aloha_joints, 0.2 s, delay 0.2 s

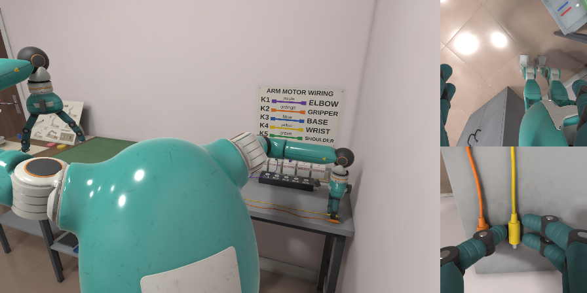R joints 73 48 125 106 -74 -92 -96, 57 -645 838, 1 1 -100, 68 -73 0, 16, tips 0 -16 143, 12 17 145, -12 17 145. L joints 115 82 -61 112 -58 109 -27, 366 244 1180, 0 0 -100, 0 -100 0, 126, tips 0 75 145, 12 -74 147, -12 -74 147. Torso joints 461. Base. Camera -541 104 1453, 85 -39 -36, -42 -91 -1
[2.005, 1.440, -1.061, 1.961, -1.018, 1.902, -0.463, 1.00, 0.000, 0.075, 0.145, 0.012, -0.074, 0.147, -0.012, -0.074, 0.147, 1.266, 0.843, 2.184, 1.856, -1.283, -1.611, -1.677, 0.13, 0.000, -0.016, 0.143, 0.012, 0.017, 0.145, -0.012, 0.017, 0.145, 0.461, 0.000, 0.000, 0.000]

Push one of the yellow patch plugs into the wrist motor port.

[2.007, 1.437, -1.061, 1.961, -1.018, 1.903, -0.460, 1.00, 0.000, 0.075, 0.145, 0.012, -0.074, 0.147, -0.012, -0.074, 0.147, 1.258, 0.839, 2.198, 1.848, -1.274, -1.602, -1.672, 0.22, 0.000, -0.023, 0.146, 0.012, 0.022, 0.147, -0.012, 0.022, 0.147, 0.461, 0.000, 0.000, 0.000]
